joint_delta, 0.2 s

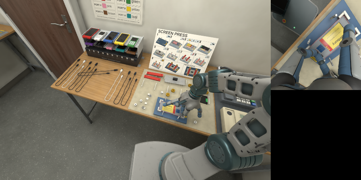R joints 61 -77 0 138 -4 42 29, 375 -62 51, -3 4 -100, 98 -18 -4, 0, tips 0 -8 157, 109 0 150, 0 9 157, -98 0 156. Torso joints 531. Base. Camera 13 173 691, 59 8 -80, 13 -99 0

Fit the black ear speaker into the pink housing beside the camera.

R507523523491470493492500t500509495i501500500m500486492r500500500 B500500500
